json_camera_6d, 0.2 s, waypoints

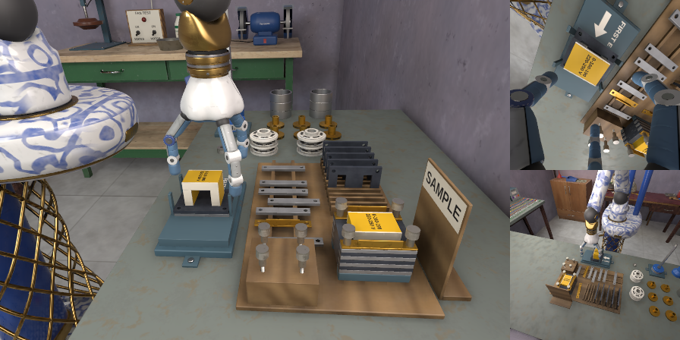R -60 -4 533, 2 87 48, 100 1 -5, 121, tips 0 -69 147, 60 34 147, -59 34 147. Base. Camera 355, -3 -88 -47
{"arm": {"position": [-0.060, -0.004, 0.533], "rotation": [0.050, -0.485, 0.873, 0.999, 0.005, -0.054], "gripper": 0.121, "thumb": [0.000, -0.069, 0.147], "index": [0.060, 0.034, 0.147], "middle": [-0.059, 0.034, 0.147]}, "base": [0.000, 0.000, 0.000]}

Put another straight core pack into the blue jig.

{"arm": {"position": [-0.037, -0.014, 0.546], "rotation": [0.429, -0.448, 0.784, 0.903, 0.243, -0.355], "gripper": 0.121, "thumb": [0.000, -0.069, 0.147], "index": [0.060, 0.034, 0.147], "middle": [-0.059, 0.034, 0.147]}, "base": [0.000, 0.000, 0.000]}
